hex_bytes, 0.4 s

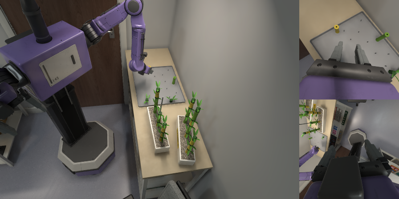R -340 488 306, 27 95 13, -69 28 -66, 94. L 48 897 1006, 40 71 58, 82 0 -57, 40. Base. Camera 1014, 5 77 63, 100 -6 0

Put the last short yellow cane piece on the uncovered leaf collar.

800800800800800800000998616B8F9557F56AD932800800800
